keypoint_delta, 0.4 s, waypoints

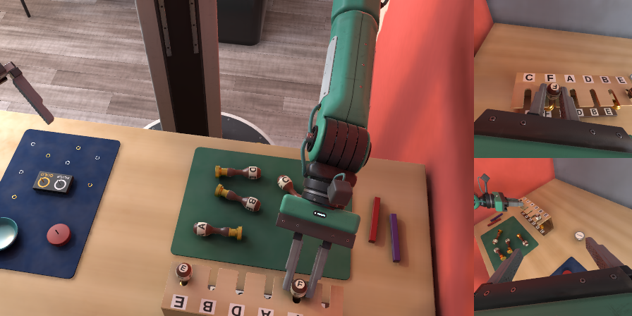R -309 536 386, 61 54 -57, -69 1 -73, 110. L 91 686 239, -28 51 -81, -95 0 32, 23. Base. Camera 796, 0 83 56, 100 0 0

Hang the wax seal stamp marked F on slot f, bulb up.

R500500500 L500501500481500506519500494
